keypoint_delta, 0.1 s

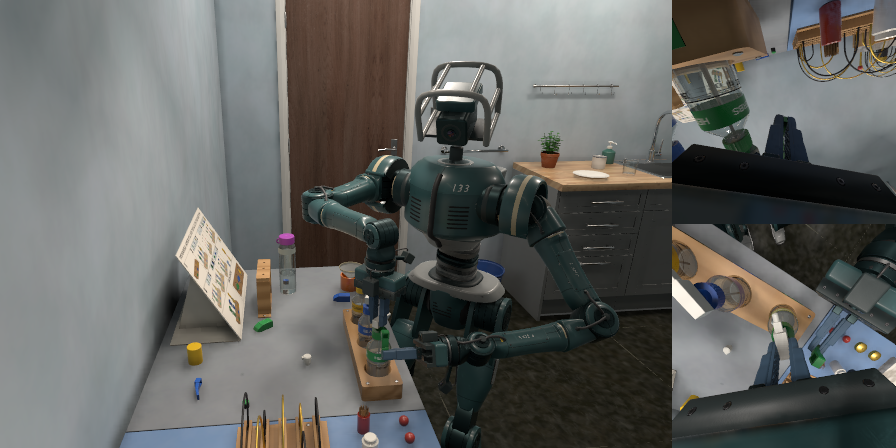R 101 574 981, 1 100 0, 76 -1 -65, 15. L 117 627 918, -99 1 -10, 9 -43 -90, 4. Base. Camera 753, 0 33 94, 100 -1 0

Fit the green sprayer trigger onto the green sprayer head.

R498500502518500495484500504 L500500500500502504501498495 B500500500
